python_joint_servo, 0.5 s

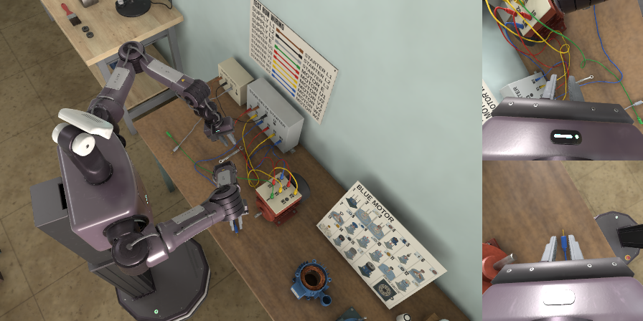R joints 85 -9 -136 72 -74 10 -88, 418 -100 48, -9 -47 -88, -98 18 0, 23. L joints 96 58 -95 118 -67 -8 38, 497 162 279, 33 -23 -92, -87 31 -39, 23. Torso joints 833. Base. Camera 250 -576 1520, 18 45 -87, 93 -38 0
right.servo_j([1.482, -0.152, -2.367, 1.249, -1.297, 0.169, -1.538])
right.gripper.move(0.023)
left.servo_j([1.668, 1.006, -1.657, 2.055, -1.166, -0.132, 0.661])
left.gripper.move(0.023)
torso.move(0.833)
base.move(0.000, 0.000, 0.000)

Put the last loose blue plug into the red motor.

right.servo_j([1.395, -0.194, -2.415, 1.136, -1.262, 0.158, -1.562])
